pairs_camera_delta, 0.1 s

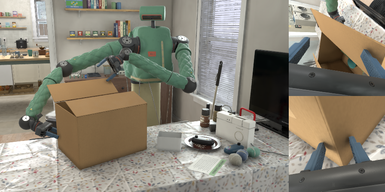R -501 227 1620, 94 34 -7, -17 25 -95, 51. L -269 -153 1816, -69 64 -34, 43 74 51, 110. Camera 709, 0 -97 -25

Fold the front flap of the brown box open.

R: position x=+2 y=+0 z=+0 grip=-1 | L: position x=-16 y=+37 z=+25 rotation rx=+1.9 ry=+0.6 rz=-2.4
